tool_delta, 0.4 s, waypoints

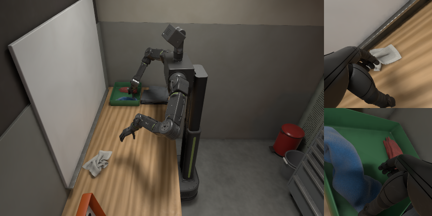R -276 1172 1801, 5 100 -7, -54 9 84, 81, tips 13 -11 103, 17 89 104, 3 89 106, -11 90 102, -23 87 86. L -214 1073 1101, 0 100 1, 99 0 11, 70, tips 12 2 104, 18 -81 106, 3 -81 105, -11 -81 102, -23 -80 89. Base. Camera 1254, 1 59 81, 100 -2 0

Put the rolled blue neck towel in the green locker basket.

R498508558495500500500t500501500i500500500m500499500r500500499l500501499 L500500500500500500499t500500501i500501500r500500500l500501500 B500500500
